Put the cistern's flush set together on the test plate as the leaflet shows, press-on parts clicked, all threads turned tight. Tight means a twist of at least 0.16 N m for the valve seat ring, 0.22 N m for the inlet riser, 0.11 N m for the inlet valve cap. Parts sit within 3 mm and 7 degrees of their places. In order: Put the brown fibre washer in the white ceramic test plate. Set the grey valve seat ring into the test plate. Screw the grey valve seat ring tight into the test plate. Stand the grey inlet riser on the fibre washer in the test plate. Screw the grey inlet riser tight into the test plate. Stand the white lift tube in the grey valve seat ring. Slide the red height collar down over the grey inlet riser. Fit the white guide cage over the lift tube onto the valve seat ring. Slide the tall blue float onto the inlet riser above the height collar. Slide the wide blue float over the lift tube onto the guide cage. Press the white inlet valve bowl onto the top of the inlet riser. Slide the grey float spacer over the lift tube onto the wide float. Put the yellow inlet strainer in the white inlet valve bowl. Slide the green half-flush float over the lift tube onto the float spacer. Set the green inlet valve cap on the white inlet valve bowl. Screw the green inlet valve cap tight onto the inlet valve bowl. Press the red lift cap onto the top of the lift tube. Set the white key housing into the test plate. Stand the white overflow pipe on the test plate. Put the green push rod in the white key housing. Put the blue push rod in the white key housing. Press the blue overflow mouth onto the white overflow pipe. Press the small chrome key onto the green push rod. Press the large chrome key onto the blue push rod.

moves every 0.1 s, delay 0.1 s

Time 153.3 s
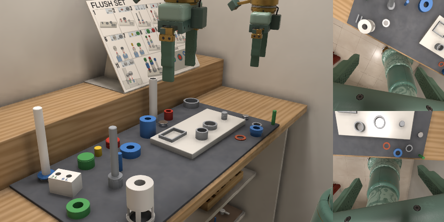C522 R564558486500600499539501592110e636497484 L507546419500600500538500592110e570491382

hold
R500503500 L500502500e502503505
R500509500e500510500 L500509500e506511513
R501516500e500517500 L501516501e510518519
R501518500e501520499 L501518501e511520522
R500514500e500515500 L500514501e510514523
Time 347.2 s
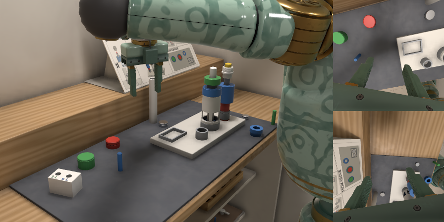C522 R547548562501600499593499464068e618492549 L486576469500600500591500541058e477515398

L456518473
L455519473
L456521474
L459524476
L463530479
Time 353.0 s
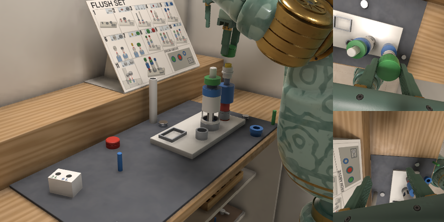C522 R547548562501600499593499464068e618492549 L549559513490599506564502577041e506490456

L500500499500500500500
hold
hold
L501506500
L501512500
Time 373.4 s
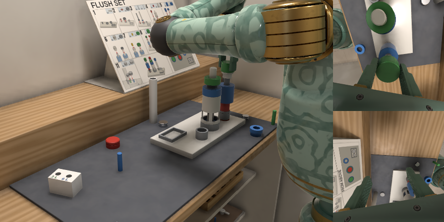C522 R547548562501600499593499464068e618492549 L549570513498600500453499589041e503537462

L503504499499512499500
L503504499499514499500
L501500500500496500500
hold
hold
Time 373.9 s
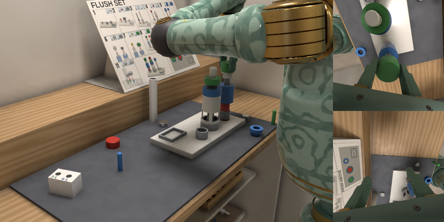C522 R547548562501600499593499464068e618492549 L549570513498600500459499591041e503538462

hold
hold
L500500500500499500511
hold
hold
hold
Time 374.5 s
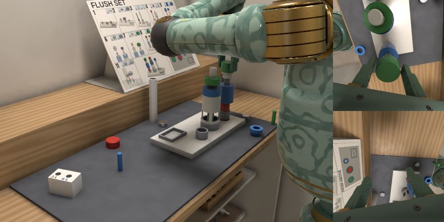C522 R547548562501600499593499464068e618492549 L549570514498600500457499590052e503537462

L501494499
L501485499
L496474498500495500500
L489467495500488500500
L478470490501483500500e481463483
L468482484501481499500
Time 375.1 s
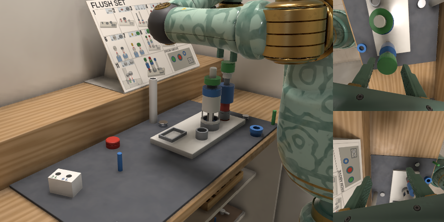C522 R547548562501600499593499464068e618492549 L547561513498600500450499587052e501528462

L462496481500481499500
L460506481499481499500
L460511482500482500500
L461514481500482500500
L462516481500482500500
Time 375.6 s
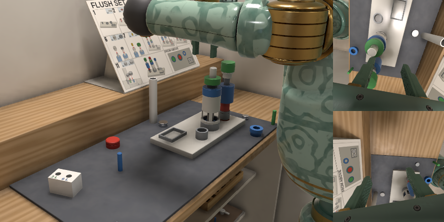C522 R547548562501600499593499464068e618492549 L528559504499600500424499565052e488523446

L462516482499481500500
L462516482499481500500
L462515482500481501500
L462516481500482501500
L461515481500482500500
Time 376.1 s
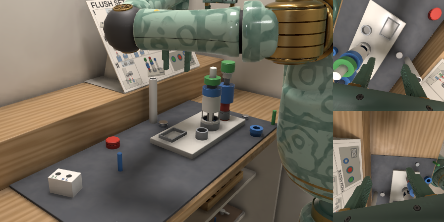C522 R547548562501600499593499464068e618492549 L508568495500600500407500536052e480528429

L461516482500482500500
L462515482500481500500
L462516482500481501500
L463517482500482501500
L463520482500482501500
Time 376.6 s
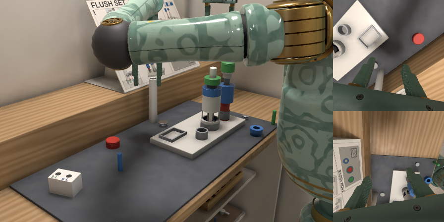C522 R547548562501600499593499464068e618492549 L487576486500600500400500503052e477533415

L464523483500481501500
L467527484500481501500
L472531486501482501500
L478536489501482501503
L484540493500481501500
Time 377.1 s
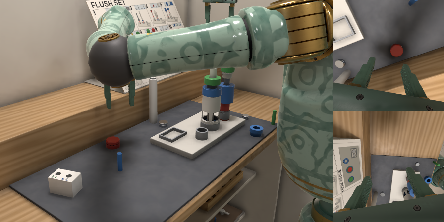C522 R547548562501600499593499464068e618492549 L469589478500600500405500470052e477539406

L491538496500485500500
L497531499500492500500
L500520500
L501509500501500501500
hold
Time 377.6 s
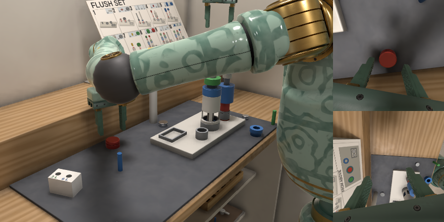C522 R547548562501600499593499464068e618492549 L465606476500600500413500451055e479546405

hold
hold
L501506501
L501512501
L501518501
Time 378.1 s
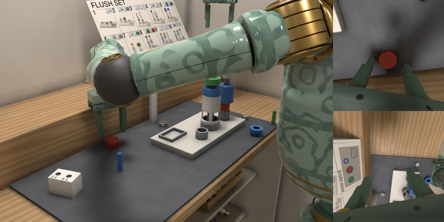C522 R547548562501600499593499464068e618492549 L465608477499600501413500451055e479547405

L500519500
L501515500
L501508500
hold
hold
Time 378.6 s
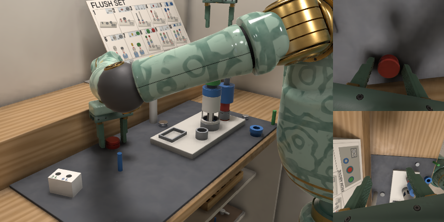C522 R547548562501600499593499464068e618492549 L465615477500600501413500451055e481550406

hold
L500500500499501500460
L500500500499501500460
L500499500500500500460
L500499499500499500490
